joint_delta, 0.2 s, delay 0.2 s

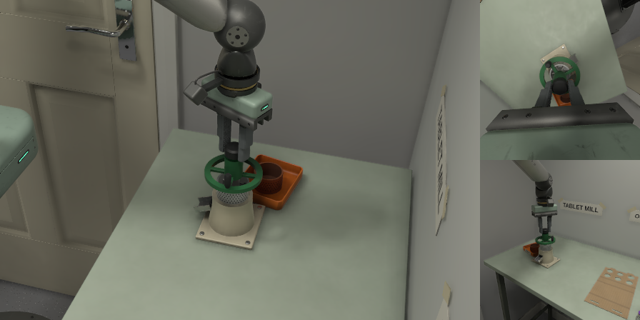R joints -4 29 6 93 -3 58 127, 575 81 172, 0 0 -100, -90 43 0, 31. Torso joints 538. Camera 770 -739 806, -17 77 -62, 97 25 4

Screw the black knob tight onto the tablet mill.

R478499470500517500617469
